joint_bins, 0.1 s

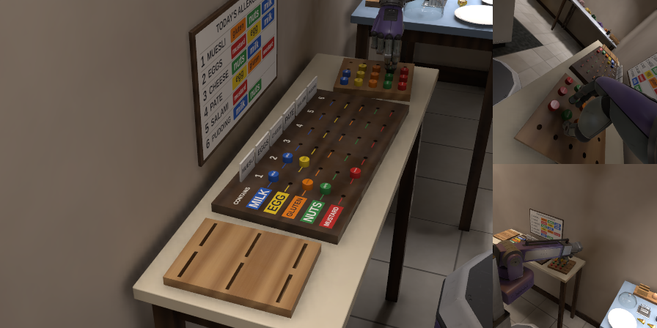R joints 19 78 66 33 -95 -117, 527 -61 53, -1 0 -100, -12 99 0, 38, tips 15 21 122, 24 75 123, 7 74 123, -9 31 79, -18 32 70. Torso joints 687. Base. Camera 278 1533 742, 32 -78 -54, -93 -37 -2

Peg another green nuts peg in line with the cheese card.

128 127 129 128 129 128 92 128 131 128 128 125 128 128 125 128 128 128 128 128 128 128 128 128 128 128
